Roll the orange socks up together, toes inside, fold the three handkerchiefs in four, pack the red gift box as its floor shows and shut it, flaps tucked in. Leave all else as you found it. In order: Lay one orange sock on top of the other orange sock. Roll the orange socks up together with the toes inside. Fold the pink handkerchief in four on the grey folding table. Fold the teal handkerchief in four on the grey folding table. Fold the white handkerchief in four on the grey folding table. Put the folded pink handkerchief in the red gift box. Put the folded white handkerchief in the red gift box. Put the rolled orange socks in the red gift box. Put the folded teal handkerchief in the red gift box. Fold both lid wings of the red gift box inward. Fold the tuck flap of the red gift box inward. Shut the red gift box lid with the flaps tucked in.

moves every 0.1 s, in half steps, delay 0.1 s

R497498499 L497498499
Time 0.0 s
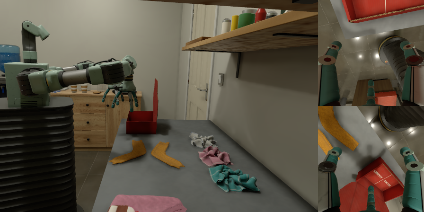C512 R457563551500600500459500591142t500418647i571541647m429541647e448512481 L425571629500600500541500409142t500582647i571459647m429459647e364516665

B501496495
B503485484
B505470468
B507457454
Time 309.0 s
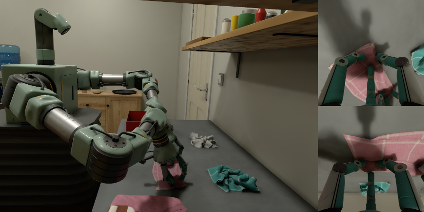C512 R517605434537593503540482590032t500476646i520512647m479512647e470554368 L518605475537593503592463510032t500524647i520488646m479488646e478523535

R501494502500500500500t500504501i495497500m505497500 L497488504498498501500
R500484500499500503500 L492474506500496504500
R500472500498496505500t500505500i495497500m505497500 L485452511497494508500
R498462501498494510500t500506500i495497500m505497500 L476432516495490513500i499500500
R494460501495490513500t500506500i495497500m505497500 L464422528492482517500
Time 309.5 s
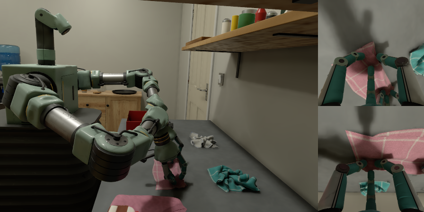C512 R517604434536593502540482590022t500480647i516509647m483510647e470553368 L518603475535594503593465511033t500524647i522487647m479488646e478521536

R493462499494486516500t500506500i495497500m505497500 L455422541491476519500
R493468499494482516500t500506499i495497499m505497499 L449430557490468520500
R493474499494482516500t500506497i493496496m507496496 L447438567490464520500
R494478501493482514500t500502500i498499500m503498500 L445448572489460519500
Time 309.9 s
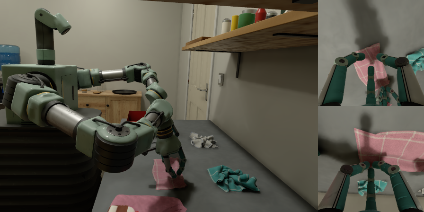C512 R516599434528596502535488593009t500488647i510506647m489507647e472548368 L512591480526597502594474523033t500524647i521488647m479488646e476514543

R494482501495482513500t500503499i495497498m505497498 L447452576491458518500
R493486499495482513500t500506497i491495495m508495495 L445456577491458518500
R493488499495482513500t500499501i501501501m499501501 L444458579492456515500
R493490499494482511500 L443458580493456514500
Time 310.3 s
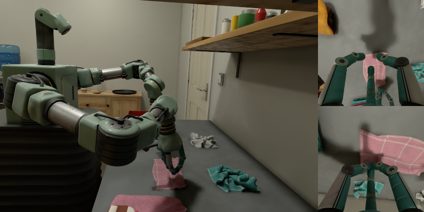C512 R515596434520598502525493596000t500492645i506503645m493503645e473544369 L503583493515599501587486547033t500524647i521488647m479488646e471510556

R495492498496482511500 L442460583494456511500
R495494498496482511500 L440458584496458511500
R495496498496482511500 L440458584496458511500
R495498498496482511500 L439458582498458510500
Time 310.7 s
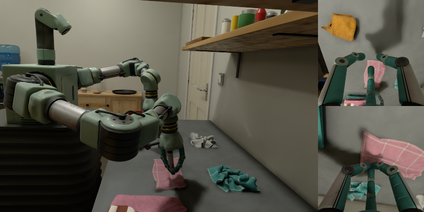C512 R515595433514599501517496598004t500490647i508505647m492505647e474542370 L495578504509600500576493564033t500524647i521488647m479488646e464508569

R495498498497482512500 L437460583498458510500
R495498498498482510500 L437460583497458508500e433486574
R495498498498482510500 L438460584497458508500e428486572
R495498498498484510500 L438462584499458507500
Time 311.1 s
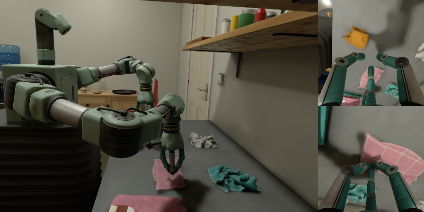C512 R514595433508600501508499600004t500490647i508505647m492505647e475540371 L486572517505600500560497580033t500524647i521488647m479488646e455506581

R495500498500484509500 L438464584498458505500
R495502498499486507500 L440468579500460504500
R496502497499486507500 L445472572499464503500
R496502497 L455478559501472502500
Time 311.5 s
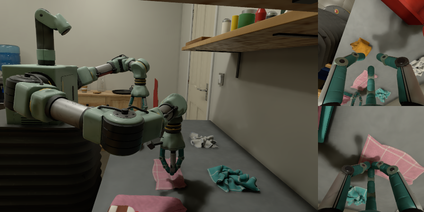C512 R513596433503600500498500600004t500490647i508505647m492505647e476540372 L475566532501600499539500592033t500524647i521488647m479488646e442504592

R496500497500492504500 L465482547501478502500
L476488529
L487492515
R499498498500498500500
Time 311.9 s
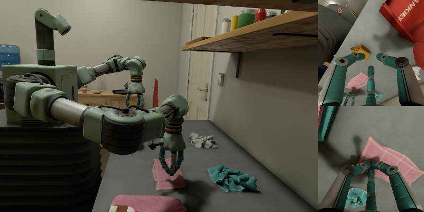C512 R513596433501600500494500600004t500490647i508505647m492505647e476539372 L470564539501600500528500596033t500524647i521488647m479488646e433505599

hold
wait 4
L498498496
hold
hold
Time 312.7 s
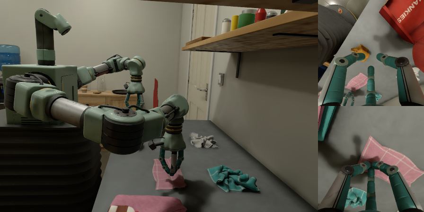C512 R513596433501600500493500600004t500490647i508505647m492505647e476539372 L470563539500600500527500596033t500524647i521488647m479488646e432505599

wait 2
Rt500495499
hold
Rt500495499
Rt500494500
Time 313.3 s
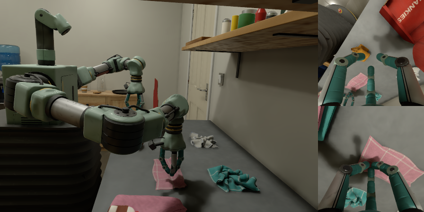C512 R513596433501600500493500600006t500486646i508505647m492505647e476539372 L470564539500600500527500596033t500524647i521488647m479488646e432505599

Rt500492501
Rt500492501
Rt500491501
Rt500491501
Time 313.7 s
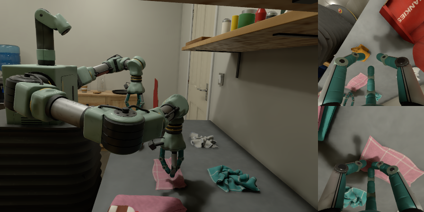C512 R513596433501600500493500600012t500478647i508505647m492505647e476539372 L470564539500600500527500596033t500524647i521488647m479488646e432505599

Rt500491501
Rt500491501
Rt500491500
Rt500491500
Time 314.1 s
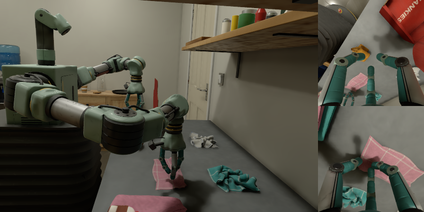C512 R513596433501600500493500600019t500467648i508505647m492505647e476539372 L470564539500600500527500596033t500524647i521488647m479488646e432505599

Rt500491500
Rt500491500
Rt500491499
Rt500492499
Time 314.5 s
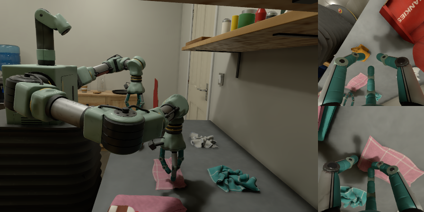C512 R513596433501600500493500600026t500457648i508505647m492505647e476539372 L470564539500600500527500596033t500524647i521488647m479488646e432505599

Rt500493499
hold
hold
R499502498
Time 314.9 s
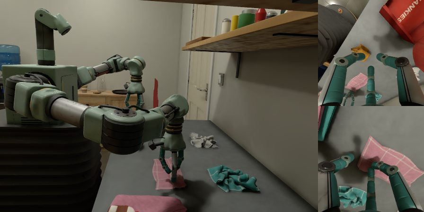C512 R513596433501600500493500600033t500446647i508505647m492505647e476539372 L470564539500600500527500596033t500524647i521488647m479488646e432505599

R499506498500498500500
R499514498
R498520501500496500500
R498526501
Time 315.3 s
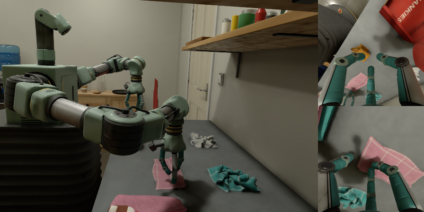C512 R513598432500600500493500600033t500446647i508505647m492505647e476540372 L470564539500600500527500596033t500524647i521488647m479488646e432505599

R498530501
R498530501500498500500
R498528501
R497524499
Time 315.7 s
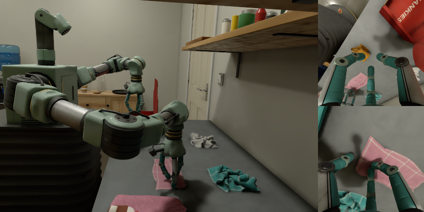C512 R513602433500600500491500600033t500446647i508505647m492505647e476542373 L470564539500600500527500596033t500524647i521488647m479488646e432505599

R499518498
R499510498
hold
hold
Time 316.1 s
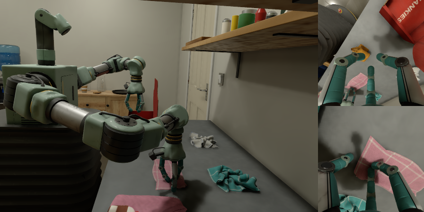C512 R513605433500600500491500600033t500446647i508505647m492505647e475545373 L470564539500600500527500596033t500524647i521488647m479488646e432505599

hold
R497498499
R497500499
hold
R497500499
R497502499
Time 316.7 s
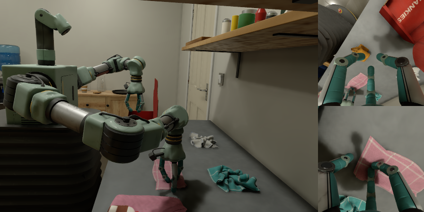C512 R513606433500600500491500600033t500446647i508505647m492505647e475545373 L470564539500600500527500596033t500524647i521488647m479488646e432505599

hold
R497502499
hold
R498502501
R498504501
hold
R499498498
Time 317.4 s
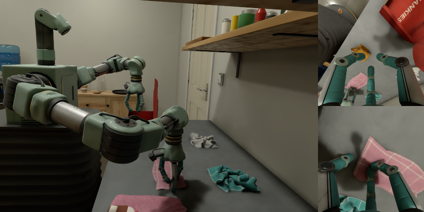C512 R513606433500600500491500600033t500446647i508504646m492504646e475545373 L470563539500600500527500596033t500524647i521488647m479488646e432505599

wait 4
R497498499
hold
R497498504501500502500
R496498506
R495500509503500501500
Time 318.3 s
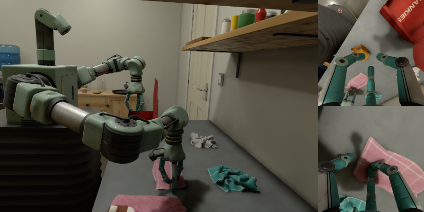C512 R513606433500600500491500600033t500446647i508505647m492505647e475545373 L470564539500600500527500596033t500524647i521488647m479488646e432505599

R495500509
hold
hold
hold
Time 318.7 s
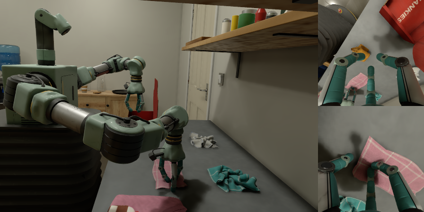C512 R513606434500600501491499600032t500446647i508505646m492504646e476546374 L470563539500600500527500596033t500524647i521488647m479488646e432505599

Rm500501500
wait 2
Rt500513500
Rt500506502
Rt500506502
Rt500506502
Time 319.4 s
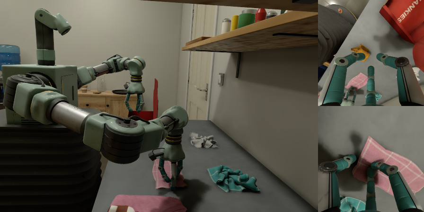C512 R513606434500600501491499600028t500452647i508504646m492504646e476546374 L470564539500600500527500596033t500524647i521488647m479488646e432505599

Rt500506502
hold
R498502501503500501500t500506502
Rt500507501
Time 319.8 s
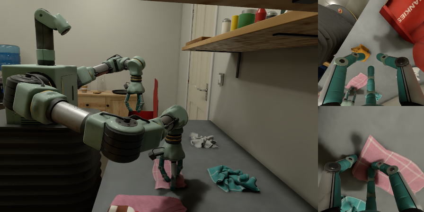C512 R513606434500600500491500600027t500454650i508505647m492505646e476545374 L470563539501600500527500596033t500524647i521488647m479488646e432505599

Rt500507501
Rt500507500
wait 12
Rt500487499
Rt500486499
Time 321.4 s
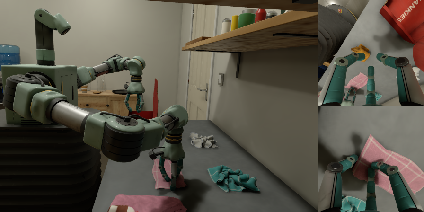C512 R513605434500600500492500600026t500455651i508505647m492505646e476545374 L470563539500600500527500596033t500524647i521488647m479488646e433505599

Rt500486499
Rt500485499
Rt500485498
Rt500486498
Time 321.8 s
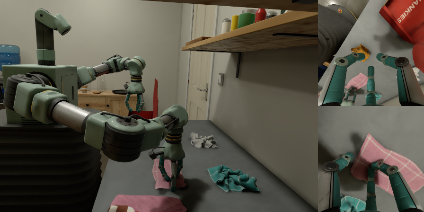C512 R513606435500600501491499600035t500442650i508505647m492505646e476545375 L470564540500600500527500596033t500524647i521488647m479488646e432505599

Rt500489497
hold
Rt500501499
Rt500507501
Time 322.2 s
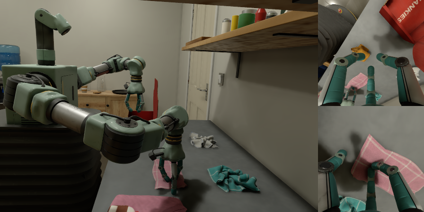C512 R513606435499600501491499600044t500429648i508505647m492505646e476546374 L470563539500600500527500596033t500524647i521488647m479488646e432505599

Rt500510501
Rt500509501
Rt500512501
Rt500514500
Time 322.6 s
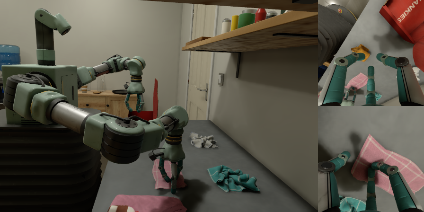C512 R513606435499600502491498600038t500437648i508505647m492505646e476546374 L470563539500600500527500596033t500524647i521488647m479488646e432505599

Rt500514500
R499500507t500511500
R498500514t500504501
R499502521t500497501
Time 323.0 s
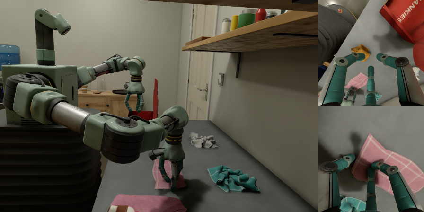C512 R513606435500600501491499600030t500449648i508505647m492505646e476545374 L470563539500600500527500596033t500524647i521488647m479488646e432505599

R497502521t500493501
R498502519502500499500t500490500
Rt500490499
hold
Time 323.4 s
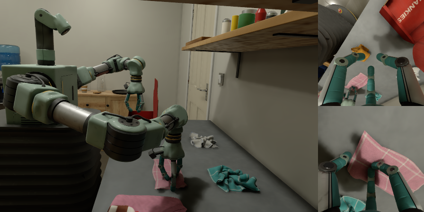C512 R513606438500600501492499600037t500439649i508505647m492505646e477546376 L470564539500600500527500596033t500524647i521488647m479488646e432505599

Rt500498498
Rt500504499
Rt500507500
R499500498t500507501
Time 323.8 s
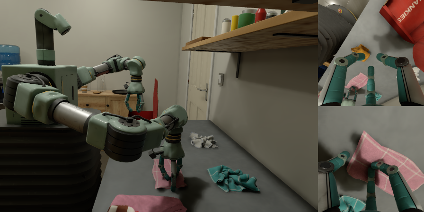C512 R513606438500600501492499600038t500437647i508504646m492505646e477546377 L470563539500600500527500596033t500524647i521488647m479488646e432505599

Rt500503501
Rt500503501
R498500505499498498500t500504501
R498502510t500505501
R496502515t500505501
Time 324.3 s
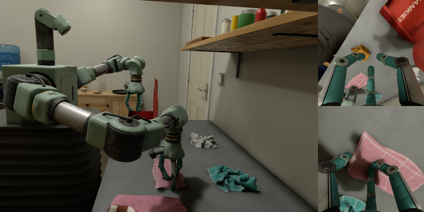C512 R513606438500600501492499600036t500441649i508505647m492505646e477546377 L470563539500600500527500596033t500524647i521488647m479488646e432505599

R497502517500498500500t500506501
hold
hold
Rt500506500
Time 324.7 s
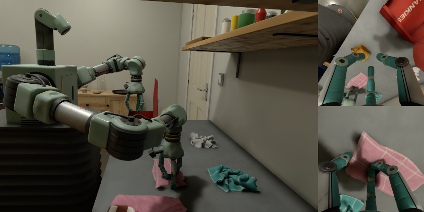C512 R513606440500600500491500600035t500442649i508504646m492505646e478546379 L470563539500600500527500596033t500524647i521488647m479488646e433505599

hold
Rt500504499
Rt500502499
Rt500499499
Rt500496500
R498500501500500500500t500510499
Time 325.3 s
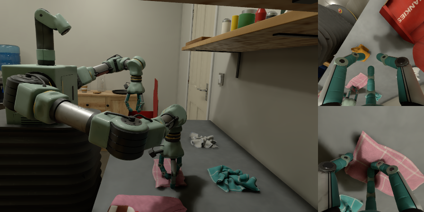C512 R513606440500600500491500600033t500444648i508503646m492504646e478546379 L470563539500600500527500596033t500524647i521488647m479488646e432505599

Rt500515500
hold
Rt500508500
hold
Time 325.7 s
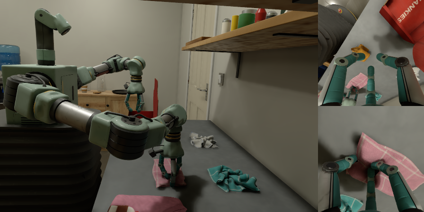C512 R513606440500600500491500600026t500455648i508504646m492505646e478546379 L470563539500600500527500596033t500524647i521488647m479488646e432505599

hold
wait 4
Rt500514497
hold
Rt500511498
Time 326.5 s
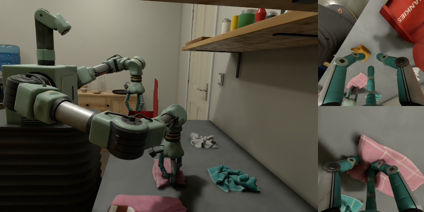C512 R513606440500600500491500600022t500460647i508504646m492505646e478546379 L470563539500600500527500596033t500524647i521488647m479488646e432505599

hold
hold
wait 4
Rt500505502
Rt500504502
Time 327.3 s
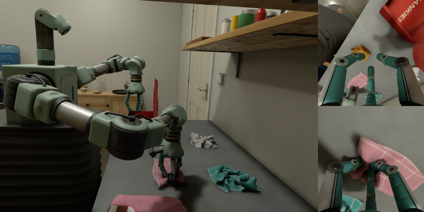C512 R513606441500600500491500600015t500471646i508504646m492504646e478546379 L470563539500600500527500596033t500524647i521488647m479488646e432505599

Rt500505502
Rt500507499
Rt500508499
Rt500506499
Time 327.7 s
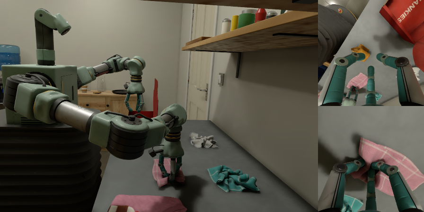C512 R513606440500600500491500600012t500477647i508505647m492505646e478545379 L470563539500600500527500596033t500524647i521488647m479488646e432505599

hold
hold
R497502499
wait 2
Rt500506500i496498500m504498500
R498500501
Rt500506500i496497500m504497500
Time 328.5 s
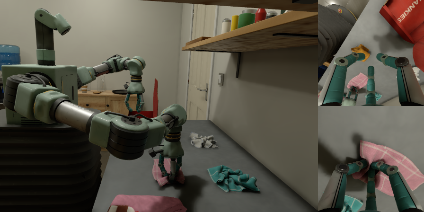C512 R513606440500600500491500600008t500481647i507504647m492505646e478546379 L470563539500600500527500596033t500524647i521488647m479488646e432505599

R498500501t500501500i495497500m505497500
Rt500500499i494497499
R497500499t500504498i497499498m503498498
R499500498t500511496i489495493m511495493
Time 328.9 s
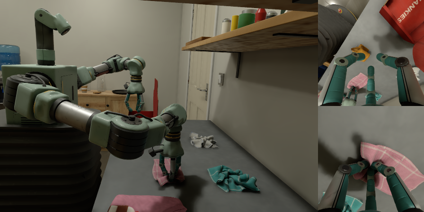C512 R513606441500600500491500600003t500483648i506502648m494503648e478545379 L470563539500600500527500596033t500524647i521488647m479488646e432505599

Rt500516493i482491487m518491487
Rt500519491i477488483m522488483
hold
hold
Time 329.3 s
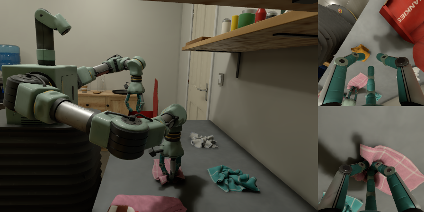C512 R513606441500600500491500600001t500486647i505502647m495503647e478546379 L470564539500600500527500596033t500524647i521488647m479488646e432505599

hold
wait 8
R497492499
R497486499
R498476501
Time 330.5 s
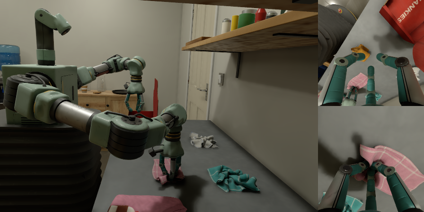C512 R513606440500600500491500600001t500487647i505502647m495503647e478545379 L470564539500600500527500596033t500524647i521488647m479488646e432505599

R496466502
R495456503500502500500
R495450503
R494448505
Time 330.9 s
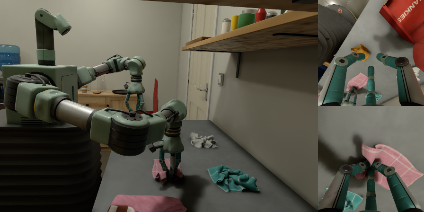C512 R512601441500600500491500600000t500487647i505502647m495503647e479543379 L470564539500600500527500596033t500524647i521488647m479488646e432505599

R494446507
R491448509500502500500
R492448511
R490452511
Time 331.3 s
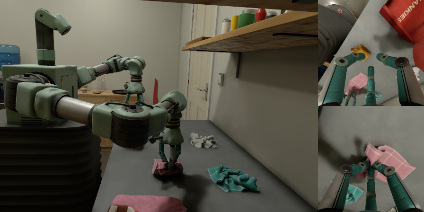C512 R512594442500600500492500600000t500487647i505502647m495503647e479538379 L470564539500600500527500596033t500524647i521488647m479488646e432505599

R491456513
R491464513500502500500
R494472510
R496480506
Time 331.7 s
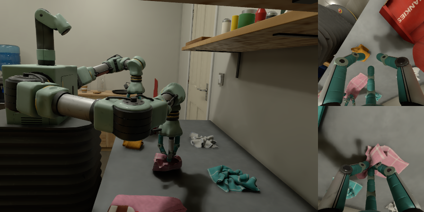C512 R511587444500600500493500600000t500487647i505502647m495503647e480534380 L470564539500600500527500596033t500524647i521488647m479488646e432505599

R496488502
hold
hold
hold
R496490502
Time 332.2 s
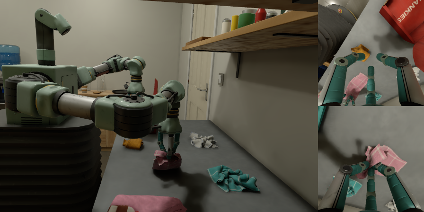C512 R510585445500600500493500600000t500487647i505502647m495503647e481533381 L470564539500600500527500596033t500524647i521488647m479488646e432505599

R496480506 L498498501
R494464511 L496496502
R492450515 L495496504
R486438518 L494496507
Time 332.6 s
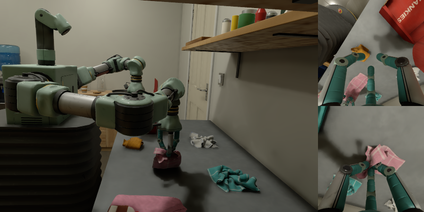C512 R510582446500600500493500600000t500487647i505502647m495503647e481532382 L470563540500600500527500596033t500524647i521488647m479488646e432505599

R481432520 L493496508
R478428519 L494496510
R474426519 L492496511
R468426517 L493496512
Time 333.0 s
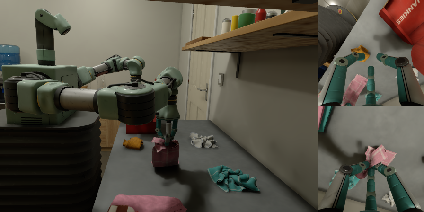C512 R508572449500600500493500600000t500487647i505502647m495503647e482525384 L469563541500600500527500596033t500524647i521488647m479488646e431505600

R463428515 L492496511
R457432511 L492496511
R451436510 L492494511
R443444507 L491494513
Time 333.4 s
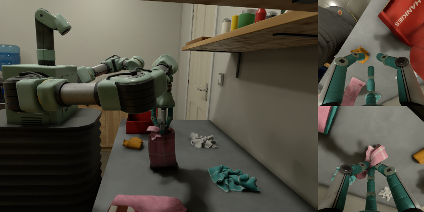C512 R502562452500600500493500600000t500487647i505502647m495503647e482518386 L468563543500600500527500596033t500524647i521488647m479488646e429506601

R435454506 L491494513
R427466505 L490496516
R425478504 L490496516
R421484502 L490496516
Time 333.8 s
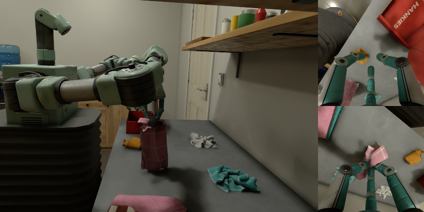C512 R493555453500600500493500600000t500487647i505502647m495503647e482514386 L467563546501600500527500596033t500524647i521488647m479488646e426506602

R420490500 L489494514
R424492498 L490494511
R428496498 L490494511
R442496499 L491496509
